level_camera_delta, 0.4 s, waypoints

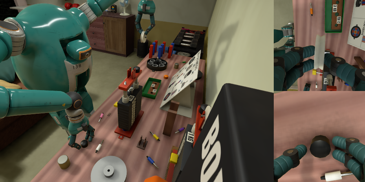R -219 600 400, 3 100 -7, 53 4 85, 38, tips 0 -28 145, 12 27 146, -12 27 147. L 48 209 823, -4 100 2, 92 4 -38, 9, tips 0 13 145, 12 -13 146, -12 -13 146. Base. Camera 623, 3 60 80, 100 -4 0

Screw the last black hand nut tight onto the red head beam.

R500500500500500500491t500504500i500496500m500495499 L500500500500500500491t500485494i500511496m500512495 B500500500
